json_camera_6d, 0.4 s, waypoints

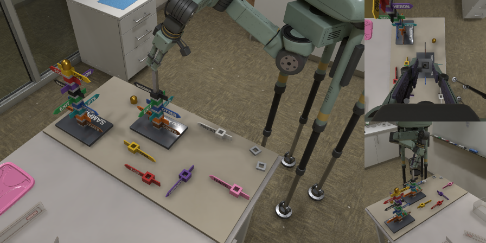R -88 -209 1157, -36 45 82, 57 -59 58, 33. Base. Camera 1802, 0 -70 -72
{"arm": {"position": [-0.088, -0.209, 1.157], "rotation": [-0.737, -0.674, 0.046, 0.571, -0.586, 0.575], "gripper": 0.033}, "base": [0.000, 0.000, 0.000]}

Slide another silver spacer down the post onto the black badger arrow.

{"arm": {"position": [-0.089, -0.172, 1.197], "rotation": [-0.737, -0.674, 0.046, 0.571, -0.586, 0.575], "gripper": 0.024}, "base": [0.000, 0.000, 0.000]}
